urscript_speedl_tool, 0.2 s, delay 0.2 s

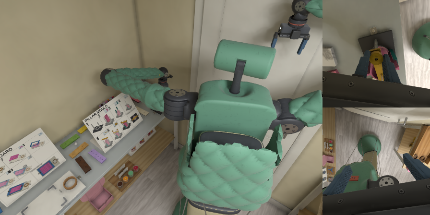R 570 506 899, 0 100 0, 98 0 -21, 110. L -29 1152 1403, 0 100 -1, 41 -1 -91, 27. Base. Camera 1289, -3 69 72, 100 4 0

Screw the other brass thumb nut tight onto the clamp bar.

speedl(in_tool([0.000, 0.000, 0.000, 0.00, 0.00, 0.00]), a=5) # right
rq_move(0) # right
speedl(in_tool([-0.003, 0.000, 0.000, -0.02, 0.01, 2.04]), a=5) # left
rq_move(254) # left
set_base([0.000, 0.000, 0.00])
